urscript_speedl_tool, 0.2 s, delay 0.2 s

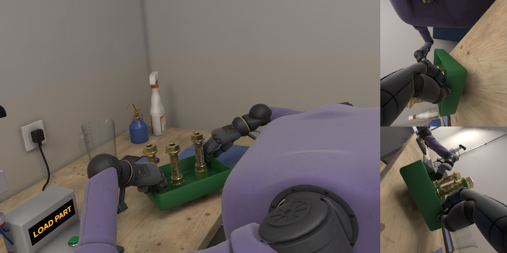R 36 449 1012, -57 81 12, -70 -41 -58, 0, tips 18 36 104, 26 50 107, 7 50 107. L -134 451 832, -13 74 66, -92 15 -36, 0, tips 19 -37 105, 26 -50 106, 7 -50 106. Camera 532, -2 32 95, 100 6 0

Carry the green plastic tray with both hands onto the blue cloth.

speedl(in_tool([-0.095, -0.099, 0.002, -0.07, 0.08, -0.15]), a=5) # right
rq_move(255) # right
set_thumb([-0.005, 0.000, 0.000]) # right
set_index([0.000, 0.000, 0.000]) # right
set_middle([0.000, -0.007, -0.006]) # right
speedl(in_tool([-0.045, -0.093, 0.060, -0.13, -0.03, -0.15]), a=5) # left
rq_move(255) # left
set_thumb([-0.005, 0.000, 0.000]) # left
set_index([0.000, 0.000, 0.000]) # left
set_middle([0.000, 0.000, 0.000]) # left
